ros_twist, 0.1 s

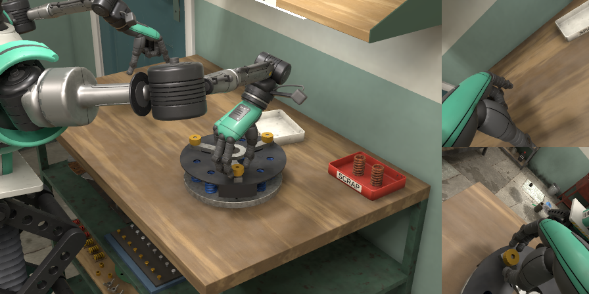R 428 -346 96, -2 0 -100, -99 -11 2, 35, tips 15 22 124, 24 72 125, 6 72 125, -10 40 66, -21 39 59. L 485 155 146, 0 -1 -100, -100 0 0, 72, tips 16 13 123, 15 -106 124, 6 -43 74, -10 -40 66, -22 -39 59. Base. Camera -248 -1308 796, 48 73 -48, 83 -55 0

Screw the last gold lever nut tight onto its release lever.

right_twist: {linear: {x: 0.000, y: 0.000, z: 0.000}, angular: {x: 0.00, y: 0.00, z: 0.00}}
right_gripper: {position: 0.033}
right_thumb: {thumb_x: 0.001, thumb_y: 0.014, thumb_z: 0.000}
right_index: {index_x: 0.000, index_y: -0.020, index_z: 0.000}
right_middle: {middle_x: 0.000, middle_y: -0.024, middle_z: 0.001}
right_ring: {ring_x: 0.000, ring_y: 0.000, ring_z: 0.000}
right_little: {little_x: 0.000, little_y: 0.000, little_z: 0.000}
left_twist: {linear: {x: 0.000, y: 0.000, z: 0.000}, angular: {x: 0.00, y: 0.00, z: 0.00}}
left_gripper: {position: 0.072}
left_thumb: {thumb_x: 0.000, thumb_y: 0.000, thumb_z: 0.000}
left_index: {index_x: 0.000, index_y: 0.000, index_z: 0.000}
left_middle: {middle_x: 0.000, middle_y: 0.000, middle_z: 0.000}
left_ring: {ring_x: 0.000, ring_y: 0.000, ring_z: 0.000}
left_little: {little_x: 0.000, little_y: 0.000, little_z: 0.000}
cmd_vel: {linear: {x: 0.000, y: 0.000}, angular: {z: 0.00}}
